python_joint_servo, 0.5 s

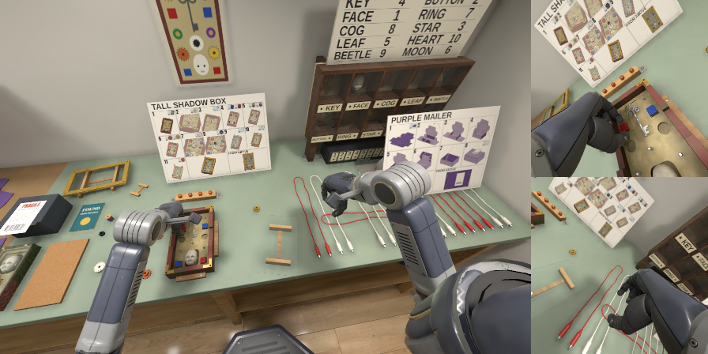R joints 71 36 -64 128 38 -98 12, 409 -247 144, 0 0 -100, 99 14 0, 24, tips 15 19 124, 15 74 125, 7 43 74, -10 40 66, -21 39 59. L joints 59 20 -70 111 8 -80 19, 474 192 35, 1 0 -100, -100 -1 -1, 10, tips 15 -29 124, 15 -65 126, 6 -44 71, -10 -40 65, -22 -39 58. Torso joints 558. Base. Camera 111 -14 619, 67 -11 -74, -17 -99 0
right.servo_j([1.245, 0.632, -1.110, 2.229, 0.658, -1.717, 0.205])
right.gripper.move(0.024)
right.move_thumb(0.015, 0.019, 0.124)
right.move_index(0.015, 0.074, 0.125)
right.move_middle(0.007, 0.043, 0.074)
right.move_ring(-0.010, 0.040, 0.066)
right.move_little(-0.021, 0.039, 0.059)
left.servo_j([1.026, 0.346, -1.230, 1.931, 0.141, -1.404, 0.326])
left.gripper.move(0.010)
left.move_thumb(0.015, -0.029, 0.124)
left.move_index(0.015, -0.065, 0.126)
left.move_middle(0.006, -0.044, 0.071)
left.move_ring(-0.010, -0.040, 0.065)
left.move_little(-0.022, -0.039, 0.058)
torso.move(0.558)
base.move(0.000, 0.000, 0.000)

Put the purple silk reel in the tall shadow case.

right.servo_j([1.245, 0.632, -1.110, 2.229, 0.657, -1.717, 0.206])
right.move_thumb(0.015, 0.020, 0.124)
right.move_index(0.015, 0.073, 0.125)
left.servo_j([0.981, 0.501, -1.109, 1.953, 0.297, -1.506, 0.323])
left.move_thumb(0.016, -0.029, 0.124)
left.move_index(0.015, -0.064, 0.126)
left.move_middle(0.006, -0.044, 0.073)
left.move_ring(-0.010, -0.041, 0.066)
left.move_little(-0.021, -0.039, 0.059)
